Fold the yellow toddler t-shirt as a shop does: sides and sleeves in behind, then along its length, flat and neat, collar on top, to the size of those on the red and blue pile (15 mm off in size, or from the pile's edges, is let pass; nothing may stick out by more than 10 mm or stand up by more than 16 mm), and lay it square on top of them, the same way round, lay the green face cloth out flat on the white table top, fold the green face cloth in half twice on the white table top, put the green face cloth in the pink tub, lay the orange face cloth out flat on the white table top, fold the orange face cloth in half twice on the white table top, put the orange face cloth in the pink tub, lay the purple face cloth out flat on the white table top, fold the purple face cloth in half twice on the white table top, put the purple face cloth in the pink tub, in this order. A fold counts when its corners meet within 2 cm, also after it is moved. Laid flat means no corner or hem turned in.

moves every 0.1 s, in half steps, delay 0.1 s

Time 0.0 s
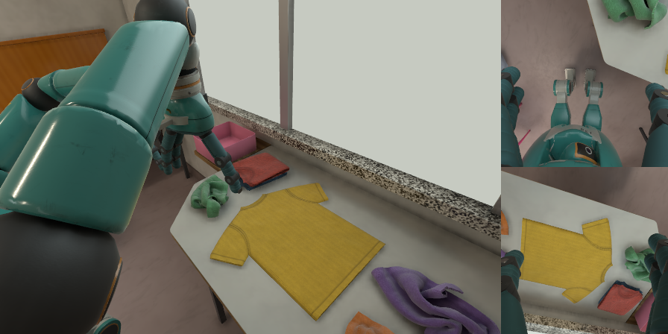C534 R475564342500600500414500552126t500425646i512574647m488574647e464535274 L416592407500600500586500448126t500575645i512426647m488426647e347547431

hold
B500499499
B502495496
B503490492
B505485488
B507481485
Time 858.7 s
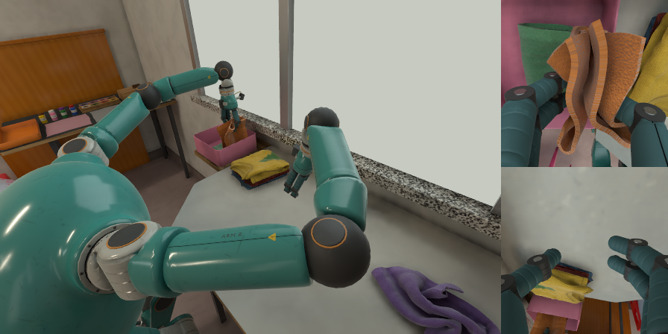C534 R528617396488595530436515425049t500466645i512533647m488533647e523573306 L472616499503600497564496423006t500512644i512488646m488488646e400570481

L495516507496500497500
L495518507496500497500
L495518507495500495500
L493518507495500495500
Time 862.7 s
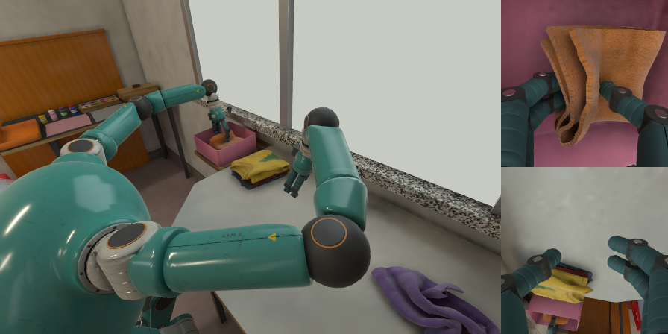C534 R528617396488595530436515425049t500466645i512533647m488533647e523573306 L458635515516597481562475426030t500525646i512478647m488478647e385582488

L497498504507500505500m500496500
L498498502507500505500t500503500i500497500m500496500
L497500504507500505500t500503500i500497500m500496500
L497500504505500505500t500503500i500496500
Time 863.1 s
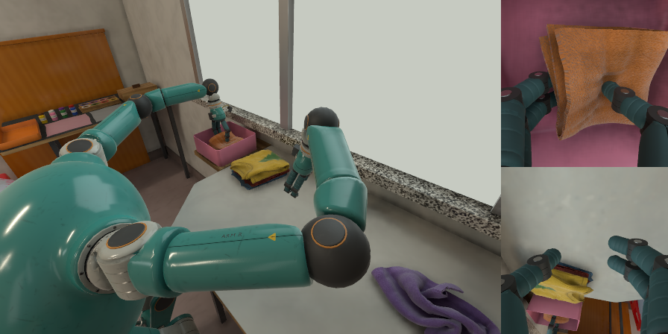C534 R528617396488595530436515425049t500466645i512533647m488533647e523573306 L457635516512598486563482424036t500527646i512474647m488474647e386580488

L497500504505500505500t500504500i500496500m500496500
L497498504507500505500i500497500
L498498502505500503500t500504500i500496500m500496500
L498498502505500503500
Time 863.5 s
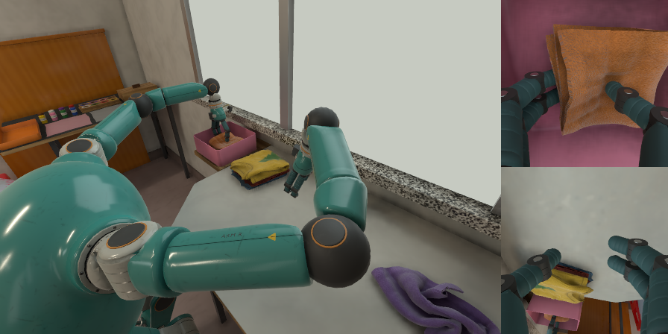C534 R528617396488595530436515425049t500466645i512533647m488533647e523573306 L457635516508599490563488424044t500531646i512470647m488470647e386579487

L497498504505500505500t500504500i500495500m500495500
L499498504505500505500
hold
Lm500499500
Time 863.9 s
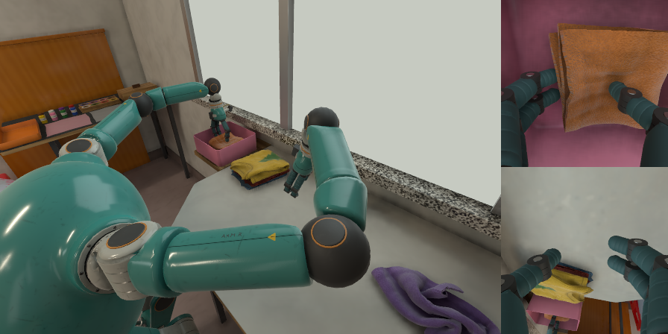C534 R528617396488595530436515425049t500466645i512533647m488533647e523573306 L456634517505600494564492423053t500535646i512466647m488465647e387578487

Lt500501500
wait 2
L498500500502500500500t500502500i500499500m500499500
L498498502505500503500t500503500i500497500m500497500
L498496502507500505500
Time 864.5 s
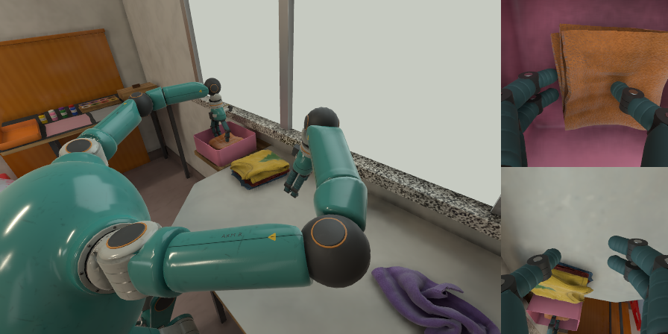C534 R528617396488595530436515425049t500466645i512533647m488533647e523573306 L456634517504600496564494423056t500537646i512464647m488464647e387578487

L500496500507500507500t500502500m500497500
L500494500509500508500
L502490500511500508500t500501500i500499500
L500486502
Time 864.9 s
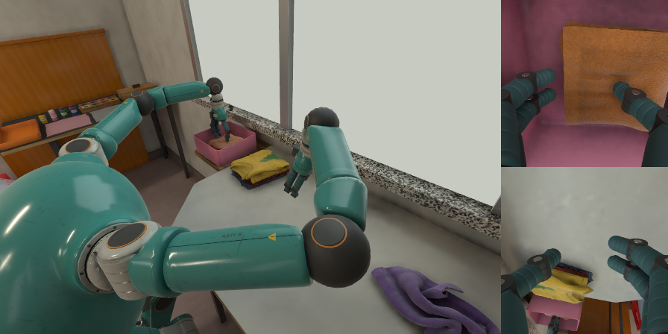C534 R528617396488595530436515425049t500466645i512533647m488533647e523573306 L456633518499600502564502423060t500539646i512462647m488461647e388577487

L498484502
L498480502498500498500
L500478502
L497478504496500497500
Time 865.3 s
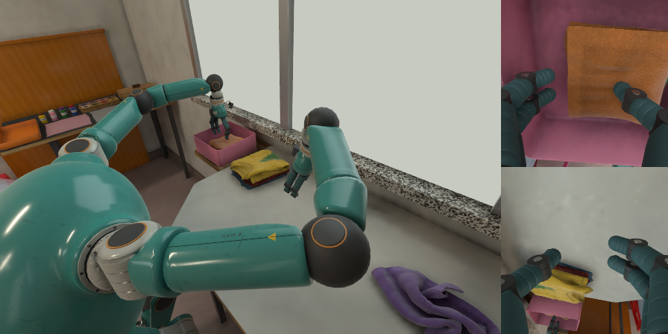C534 R528617396488595530436515425049t500466645i512533647m488533647e523573306 L455629518498600503564504423061t500540646i512462647m488461647e389576486

L497480504495500497500
L495480503495500495500
L495480505493500495500
L493482507493500495500
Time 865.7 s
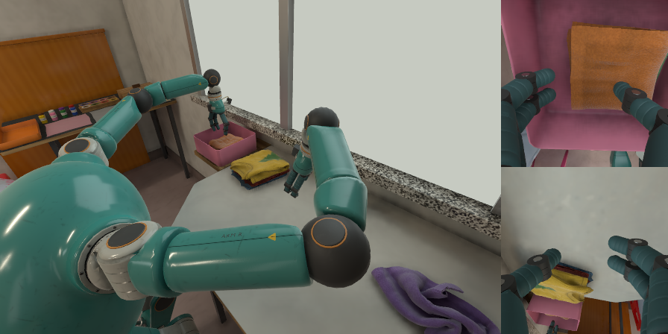C534 R528617396488595530436515425049t500466645i512533647m488533647e523573306 L455625519501600499564499423061t500540646i512462647m488461647e388574486

L493484507493500495500
L490486508493500495500
L490486508493500495500m500501500
L490488508493500495500
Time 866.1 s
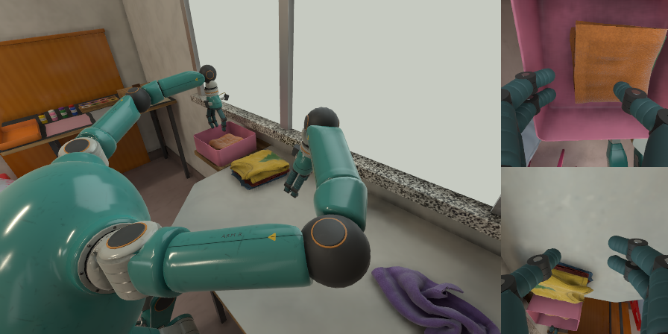C534 R528617396488595530436515425049t500466645i512533647m488533647e523573306 L453621520505600494564492423061t500540646i512462647m488461647e387574486

L492490509495500495500
L493492507495500497500
L493492505496500497500
L495496503
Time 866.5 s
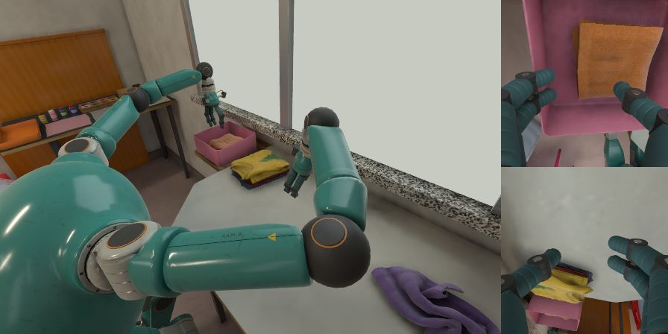C534 R528617396488595530436515425049t500466645i512533647m488533647e523573306 L451619522509599490563486424061t500540646i512462647m488462647e385574487

hold
hold
L500500500496494501500
L498500500494486501500m500499500
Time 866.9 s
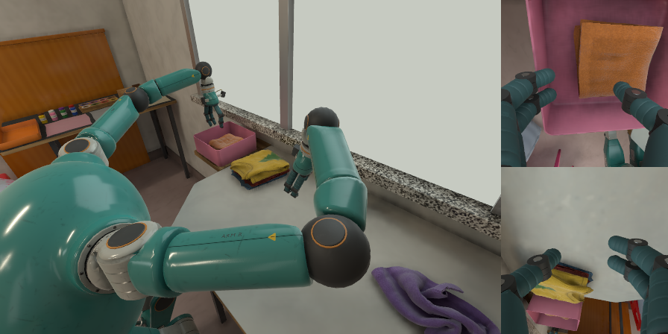C534 R528617396488595530436515425049t500466645i512533647m488533647e523573306 L451619522509599489564486424061t500540646i512462647m488462647e385573487

L498500500491482502500
L498498500491480502500
L498500500491476502500
L498500502489474502500t500501500i500499500
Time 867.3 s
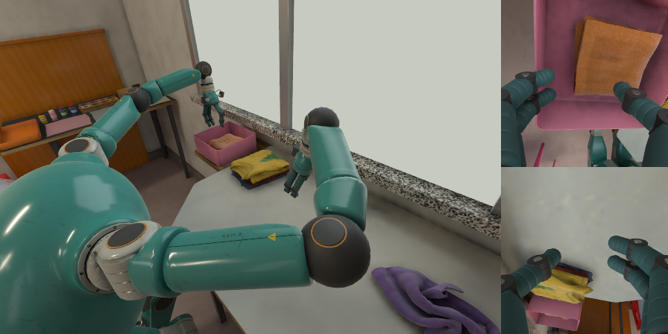C534 R528617396488595530436515425049t500466645i512533647m488533647e523573306 L450619522510598485574482435061t500540646i512462647m488461647e386574486

L496500501489472502500
L496498501489472504500m500499500
L496498501487470504500t500501500i500499500
L498500500487470504500t500501500i500499500m500498500
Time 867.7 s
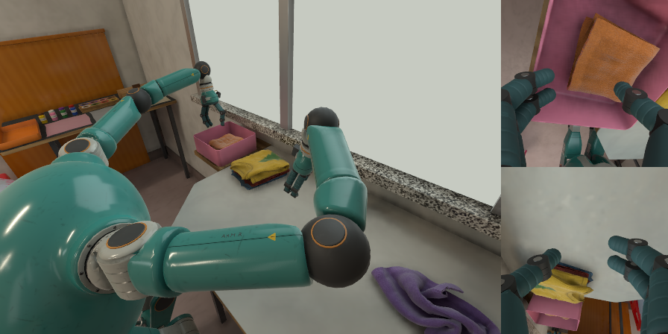C534 R528617396488595530436515425049t500466645i512533647m488533647e523573306 L449618522512597479586479454062t500540646i512461647m488461647e387574486

L496500499487468504500
L496500499487468504500t500501500i500498500
L496498501487468504500t500501500
L496498501487468502500t500502500m500499500
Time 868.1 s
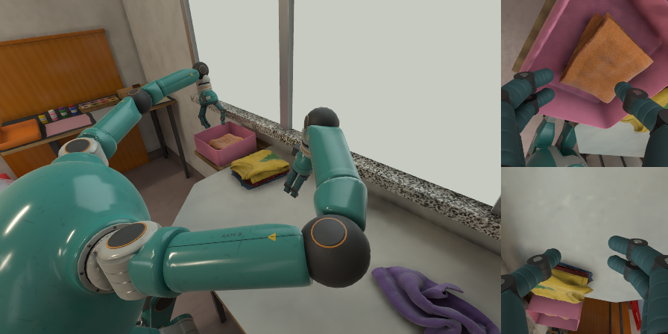C534 R528617396488595530436515425049t500466645i512533647m488533647e523573306 L449618522515595472595478478064t500541646i512460647m488460647e387575486

L496498501487468502500t500501500
L496500499487468504500t500501500i500499500m500499500
L496500499487470504500m500499500
L496500499487472504500t500501500i500499500
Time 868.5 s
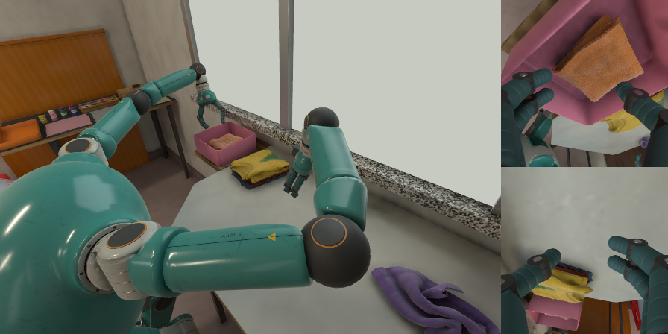C534 R528617396488595530436515425049t500466645i512533647m488533647e523573306 L448618521521592468598479504066t500542646i512459647m488459647e386576487

L496500501489472502500m500499500
L496498501489474502500t500501500i500499500m500499500
L494498499489476502500
L496500499491478502500m500499500
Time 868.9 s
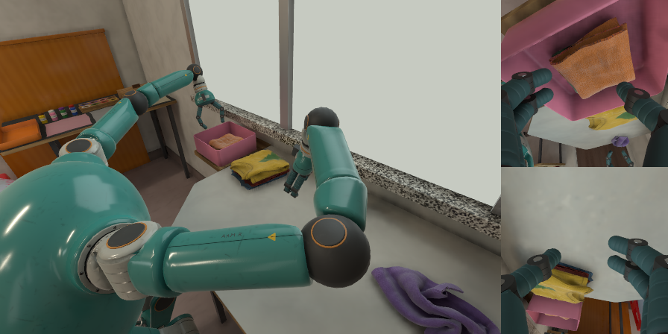C534 R528617396488595530436515425049t500466645i512533647m488533647e523573306 L447618521526590465595482526068t500543646i512458647m488458647e383577488

L498500500491480502500
L498500500493484503500
L498500500496492501500
hold
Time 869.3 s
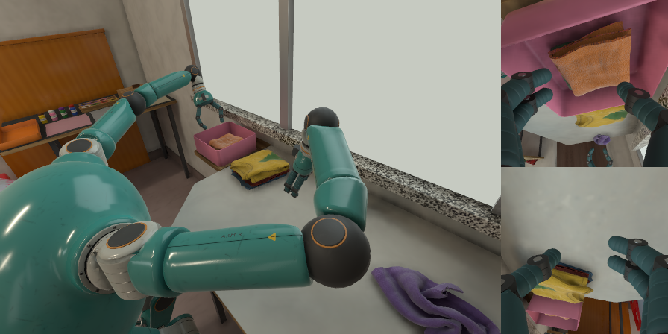C534 R528617396488595530436515425049t500466645i512533647m488533647e523573306 L447618521530588464591486539068t500543646i512458647m488458647e380577488

hold
R505500493498494498500 L505492487504498503500t500499500i500501500m500501500e486482497
R509500485499486494500 L507482473507496507500i500500499m500501500e480478498
R512498480498480491500 L507474465508494510500t500496500i500503500m500503500e478480498
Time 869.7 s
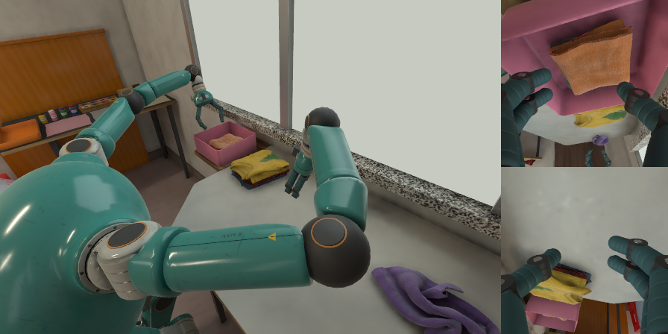C534 R528617395488595529438515423049t500466645i512533647m488533647e523573305 L447617519529589465590486540068t500543646i512458647m488458647e379576488

R515498476498478491500 L510474461510494510500t500497500i500503500m500503500e480480496
R517498475498478491500 L511476457510494510500t500497500
R520498473496476489500 L511474453510494512500t500493499i500506499m500506499
R520498471496472489500 L512474447511492514500t500499500i500501500m500501500
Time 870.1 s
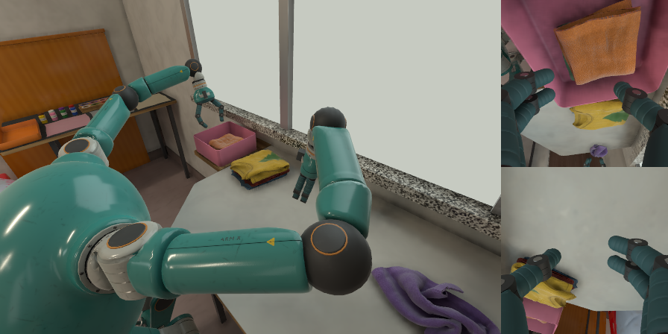C534 R532616390490596525453518413049t500466645i512533647m488533647e522572303 L449611511523594473589490544062t500540646i512461647m488461647e375571487

R520500471496470489500 L515480446511492514500t500495500i500504500m500504500
R521500467496470487500 L516484442508492510500t500499500
R523498468496470487500 L516486440505494507500t500496500i500503500m500503500
R521498467496468487500 L516488438503494505500t500499500m500502500
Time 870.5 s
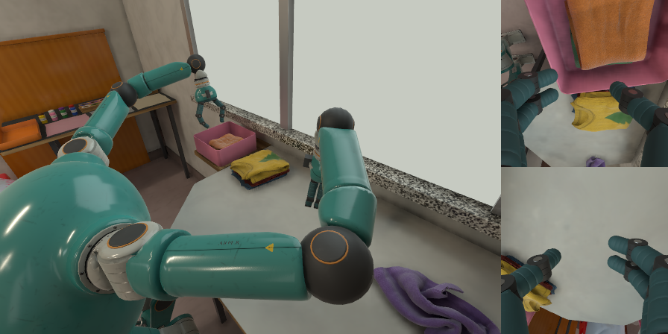C534 R537616383493598520475518405049t500466645i512533647m488533647e522572300 L453607499516597481587495549054t500535645i512465647m488464647e375567486

R523498466497468485500 L519490436503494505500t500496500i500503500m500503500
R523498464495468485500 L519488434503494505500t500499500i500501500m500502500
R523500464494466487500 L520488433503492505500t500496500i500503500m500503500
R523500466494466487500 L519490434503492505500t500501500i500501500m500501500e518480491
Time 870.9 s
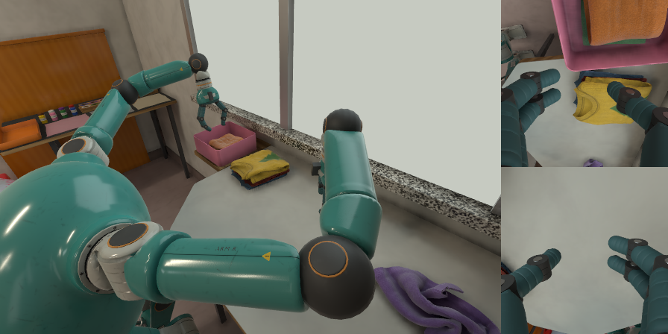C534 R542615376499599516502516401049t500466645i512533647m488533647e521572296 L457604485513598485585497553049t500533645i512467647m488467647e377565485

R523498466496468487500 L519492434503494505500t500500501
R521498465496468487500 L519492434503494505500t500501500i500501500m500501500
R521498467496468487500 L519494434501494504500t500499500
R521498467496470487500 L518494438501494504500t500495499i500503500m500503500
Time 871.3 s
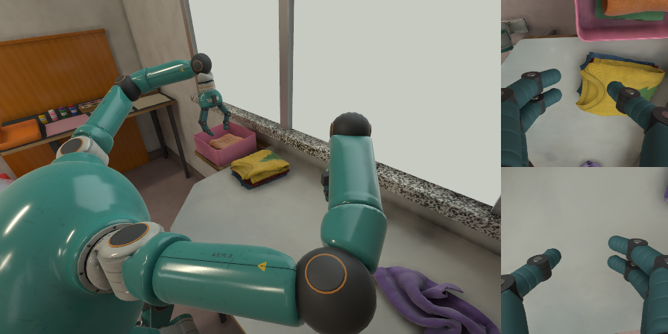C534 R547615368505599514528512405049t500466645i512533647m488533647e519572291 L461603470510599488582498557048t500533646i512468647m488468647e382561484

R520500469496472487500 L518496440503494505500t500499500i500501500m500501500
R518500471496472487500 L518496442504494503500t500496499i500503499m500503499
R518498473496474489500 L519496445504494503500t500499500i500501500m500501500
R518498473496476489500 L516498448502496502500t500501500
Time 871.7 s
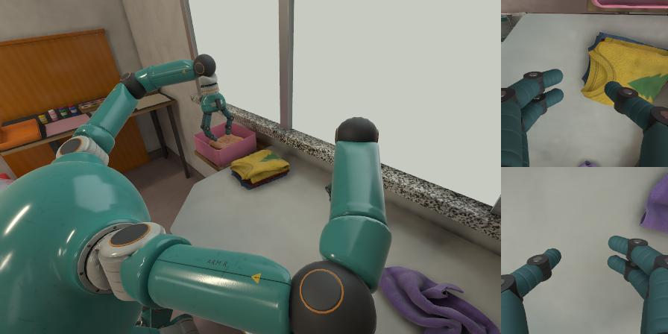C534 R551615362511599513548506413049t500466645i512533647m488533647e517572286 L465602458508599491579499561042t500529645i512470646m488470646e389559481

R517500477498478491500 L515500454501496504500t500501500
R512498480498482491500 L514500460502496502500i500501500m500501500
R509498484497484493500 L511500465502496502500e521486486
R506500489 L506500479
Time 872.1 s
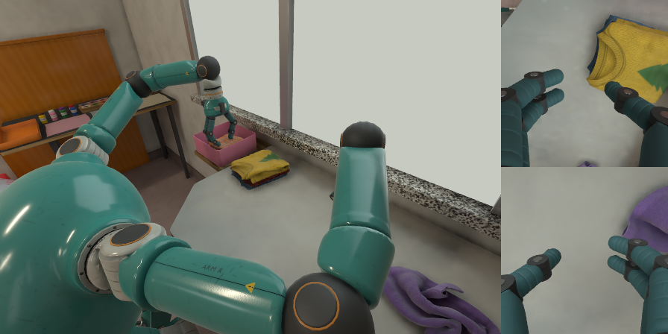C534 R555615357515598513562501421049t500466645i512533647m488533647e515571283 L469601448506600493577500563042t500530645i512471646m488471647e397557478

hold
R500500500500500500500
hold
hold
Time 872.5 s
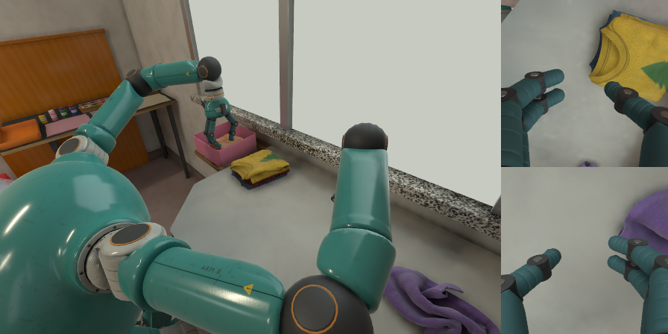C534 R555615356515598513564500423049t500466645i512533647m488533647e514571282 L469601446506600493577500564042t500530645i512471646m488471647e398556477

B500497500
B500492500
B500486500
R502502498 B500480500
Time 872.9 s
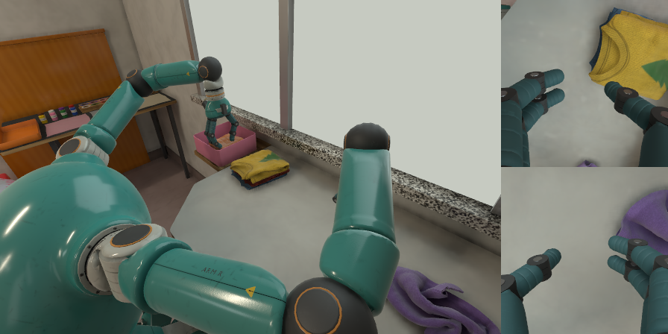C534 R556614354516598513564500423049t500466645i512533647m488533647e515571280 L471601445506600493577500564042t500530645i512471646m488471647e399556476

B500475500
B500471500
B500468500
B500466500
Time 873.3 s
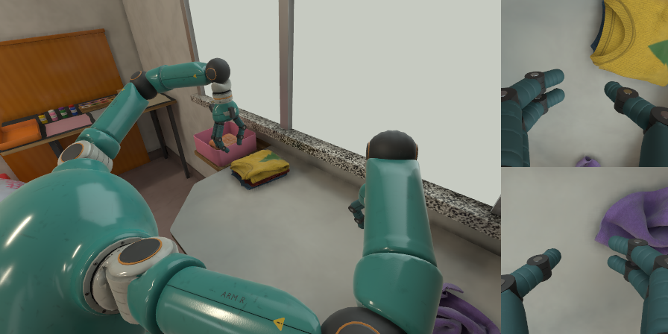C534 R564615345516598513564500423049t500466645i512533647m488533647e522571273 L478601436506600493577500564042t500530645i512471646m488471647e406556468

B500465500
B500465499
B500465499
B500467500
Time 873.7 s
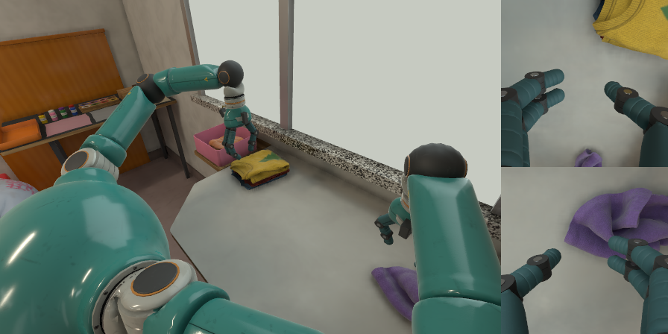C534 R574615333516598513564500423049t500466645i512533647m488533647e532571261 L488601424506600493577500564042t500530645i512471646m488471647e416556456

B500470500
B500473500
B500477500
B500482500
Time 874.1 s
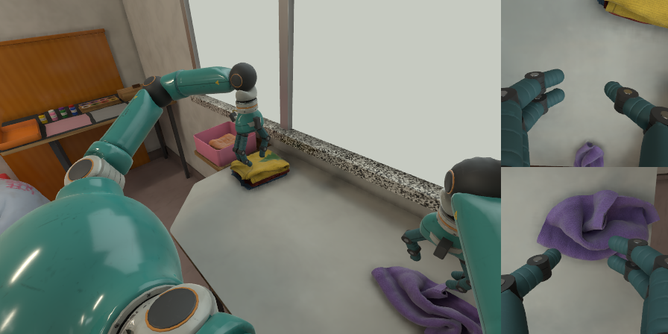C534 R582615323515598513564500423049t500466645i512533647m488533647e540571250 L496601414506600493577500564042t500530645i512471646m488471647e424556446

B500488500
B500494500
hold
hold
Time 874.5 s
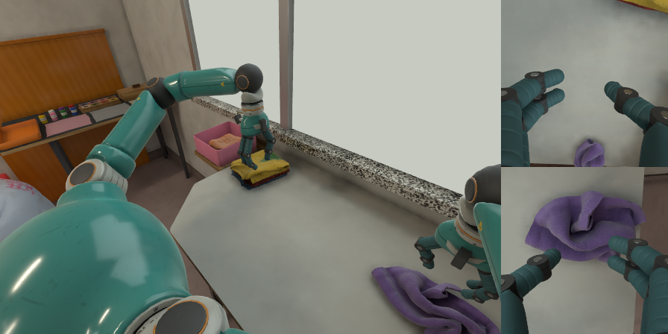C534 R585615320515598513564500423049t500466645i512533647m488533647e544571246 L499601410506600493577500564042t500530645i512471646m488471647e428556441

R514500493500498500500
R528502481502494502500i500499500m500499500
R536502474503492505500t500504500i500497500m500497500
R540502473504490503500t500502500i500498500m500498500
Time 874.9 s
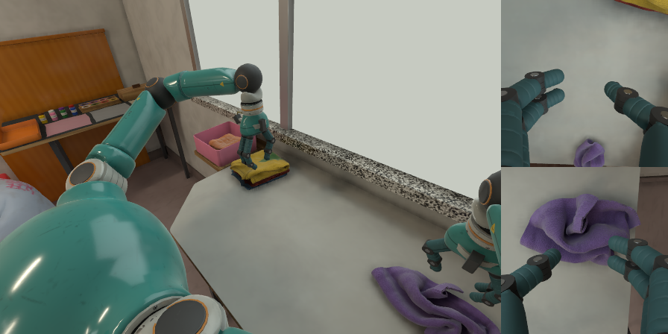C534 R589615317514598514566501425049t500466645i512532647m488532647e544571246 L499601411506600493577500564042t500530645i512471646m488471647e428556441

R542504472502490502500t500503500i500497500m500497500
R543508470501490504500t500499500i500499500m500499500
R542512472503488505500t500503500i500497500m500497500
R544514474504488503500t500499500i500499500m500499500
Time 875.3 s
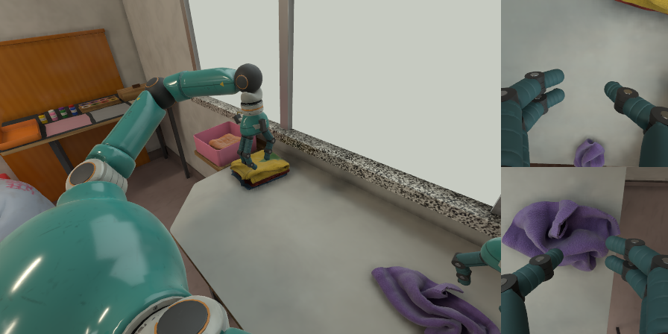C534 R598616311509598516571505430044t500469645i512530647m488530647e544572246 L499601411506600493577500564042t500530645i512471646m488471647e428556441

R540516475504488503500t500503499i500497499m500497499
R538518475503488505500t500502500i500499500m500499500
R535520478503488505500t500503500i500497500m500497500
R530522483503486505500i500499500m500499500
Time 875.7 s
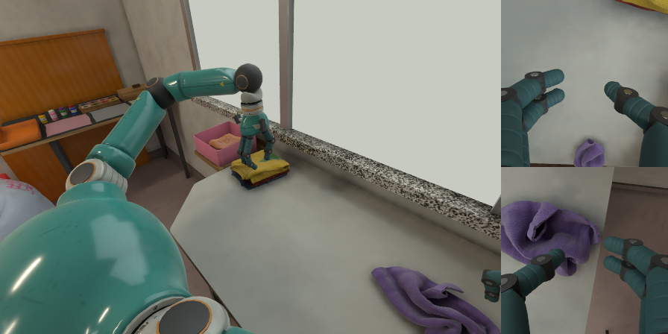C534 R607620306504598520577510437040t500471645i512528646m488528646e546574248 L499601411506600493577500564042t500530645i512471646m488471647e428556441

R525522485503486505500t500502500i500497500m500498500
R521524488503486505500i500499500
R516530491504486503500t500502500i500497500m500498500
R513534494505484503500i500499500
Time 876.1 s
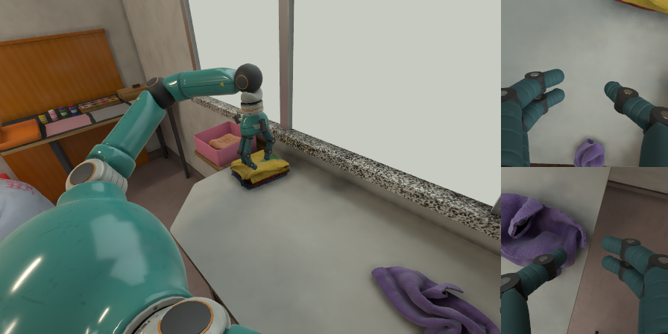C534 R612625303498597522583514446036t500473645i512526646m488526646e548577252 L499601411506600493577500564042t500530645i512471646m488471647e428556441

R511536494507484504500t500502500i500498500m500498500
R509538496505484503500i500499500
R507536497504486503500t500502500i500497500m500498500
R504530499504490503500t500499500i500500501m500501500
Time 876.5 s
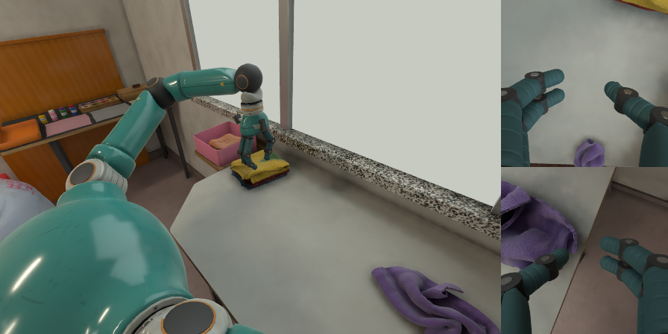C534 R614633302492596526589519458032t500475645i512524646m488524646e550581255 L499601411506600493577500564042t500530645i512471646m488471647e428556441

R500518498t500500501i500501500m500500501
R500506500502498500500i500501500
hold
hold
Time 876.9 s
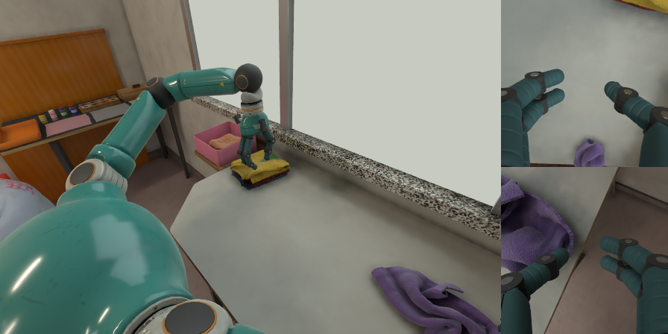C534 R614637302489596527590521461032t500475646i512524647m488524647e551583256 L499601411506600493577500564042t500530645i512471646m488471647e428556441

R498506502
R495512505
R495516507
R496520507
